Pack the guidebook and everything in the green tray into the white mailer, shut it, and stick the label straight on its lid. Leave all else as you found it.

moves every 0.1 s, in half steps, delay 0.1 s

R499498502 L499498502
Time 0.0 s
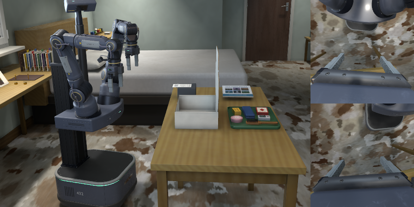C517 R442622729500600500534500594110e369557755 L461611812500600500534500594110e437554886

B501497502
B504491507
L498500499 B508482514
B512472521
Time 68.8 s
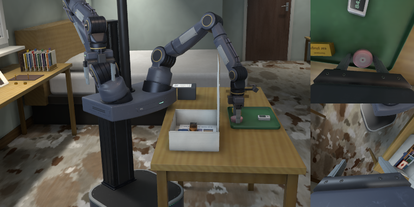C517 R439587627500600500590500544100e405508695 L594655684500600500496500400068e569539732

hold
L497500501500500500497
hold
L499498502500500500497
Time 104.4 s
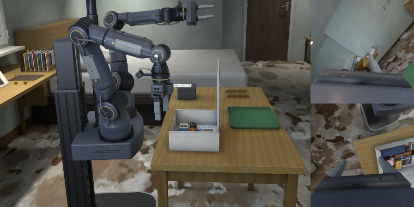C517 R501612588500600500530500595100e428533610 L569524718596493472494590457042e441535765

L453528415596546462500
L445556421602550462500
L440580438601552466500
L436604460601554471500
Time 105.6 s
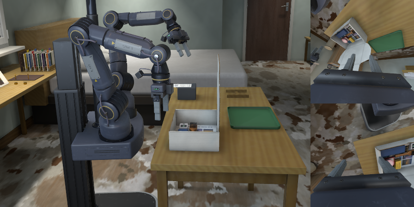C517 R501612588500600500530500595100e428533610 L531581715526585455580507560042e441535764

L448540600555530519500
L453526589547524518500
L460514575538520517500
L470506555528514515500
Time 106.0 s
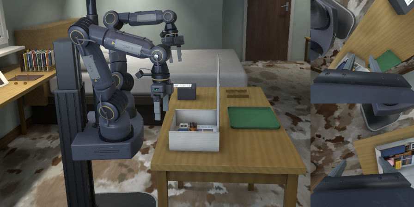C517 R501612588500600500530500595100e428533610 L521589734509598484590499544042e441535764

L480502541521510512500
L487502523512504507500
L494500510
hold
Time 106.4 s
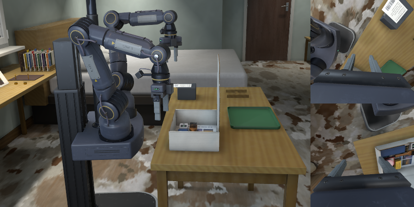C517 R501612588500600500530500595100e428533610 L516590743500600500593500537042e441535763

hold
hold
R506494500501490498460 L516498474498508499497
R517486500501478498460 L536494445496516499500
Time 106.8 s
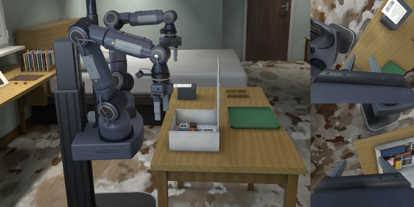C517 R501611588500600500527500596100e428533610 L518590741500600499594500535042e443534763

R527482497501468498460 L550492425494520500500
R529480498501464498500 L558492415494522500500
R530480499503462497460 L561492410494524500497
R529480498503462497460 L560492412493524497500
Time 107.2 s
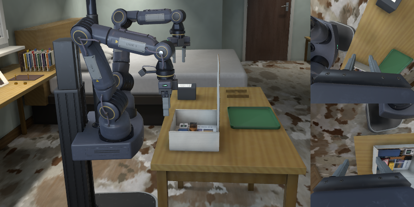C517 R506608588502600501506499600076e431533608 L528588727500600496598501522036e453532757

R528478500501462496461 L559490414493524497497
R528478500501464496500 L559490414492524499500
R530478501501462496500 L560490412492524499497
R528480500501462496500 L558492415492522499500
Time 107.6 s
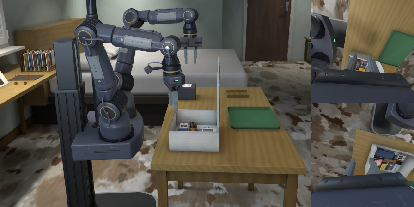C517 R514603587503600504474497597029e437533605 L543586705499600491600501501030e473532744

R528478500501462496500 L562492417494522498500
R528478500501464496500 L569494422494520498500
R528478500501464496500 L570498435496514499500
R528478500501462498500 L570500452496508499500
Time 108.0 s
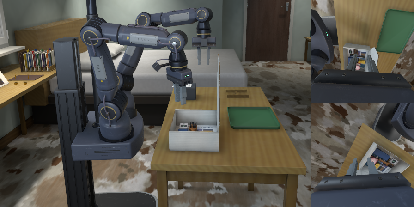C517 R519599587504600506452497588030e441533603 L556585690498599488599501488030e486536735

R528476500503462499500 L567502466
R527478502503464497500 L555504480498502499500
R527478502501462496500 L531502491
R527478502501462496500
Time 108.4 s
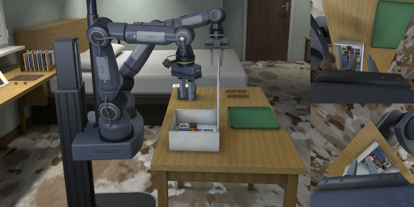C517 R527594587504600509427497568030e448533601 L570586683497599486599501485030e502547723

R527478502501464496500
R528476500501462496500 L497498501
R528478500501462496500
R530478501501462496500
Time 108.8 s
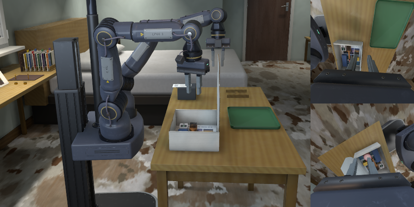C517 R532590587503599511412498548030e453533600 L570586683498599486599500485030e502547723

R532478501501462496500
R538478502501464496500
R555486502501470498500
R574492503501478498500
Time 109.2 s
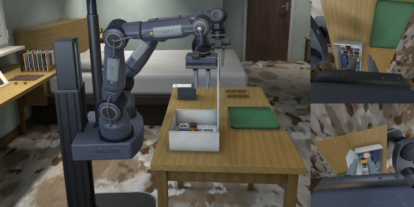C517 R542586586502599513402500520030e465536598 L570586683498599486599500485030e502547723

R576498504501486498500
R563500503
R533500502
hold
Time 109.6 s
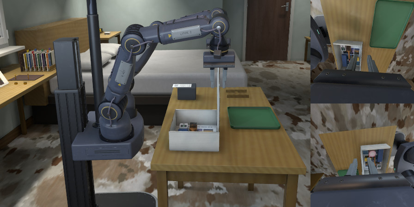C517 R556586587502599514401500514030e479540598 L570586683498599486599500485030e502547723

hold
hold
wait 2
L499498504
R497496503 L498498506
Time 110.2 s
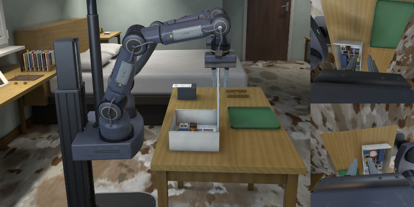C517 R555586587502599514401500514030e479540598 L570586683498599486599500485030e502547723

hold
L497498503
hold
hold
R500518506 L498518499
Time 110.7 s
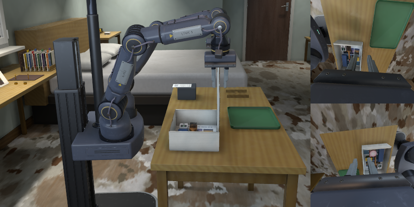C517 R555586587502599514401500514030e479540598 L570586684498599486599500485030e502547723

R499538508 L497538497
R501550509 L497548497
R501552509 L495550496
R501548509 L497548497
